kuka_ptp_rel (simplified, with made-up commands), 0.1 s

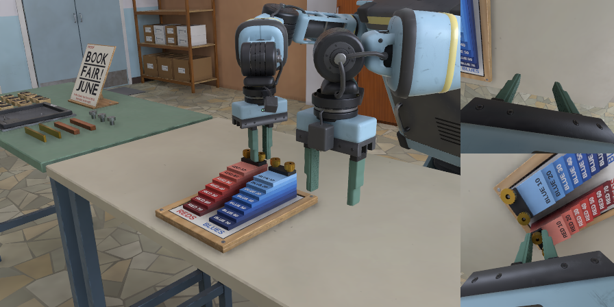R joints 124 3 -106 65 -75 81 -33, 569 3 93, 0 -1 -100, 100 3 0, 20. L joints 124 42 -98 74 97 -90 52, 600 311 136, 0 -1 -100, -33 94 -1, 66. Torso joints 425. Base. Camera 994 852 434, -36 -87 -33, -92 40 -5

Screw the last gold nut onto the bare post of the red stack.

R: PTP_REL {A1 0.25, A2 0.05, A3 -0.52, A4 -0.06, A5 0.67, A6 -0.41, A7 11.63}
R: GRIP(0.0)
